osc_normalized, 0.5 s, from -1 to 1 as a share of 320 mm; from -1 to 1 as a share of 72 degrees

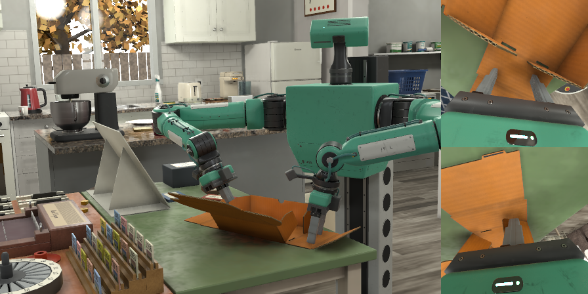R 485 -130 34, -8 48 -87, -100 -2 8, 0. L 527 179 16, 6 -19 -98, -95 -30 0, 68. Base. Camera 1717 888 457, -75 -64 -15, -65 76 -4

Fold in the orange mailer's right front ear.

[-0.045, 0.232, 0.003, -0.041, 0.107, 0.026, 1.00, 0.000, 0.002, -0.001, 0.000, 0.000, 0.000, -0.24, 0.000, 0.000, 0.000]
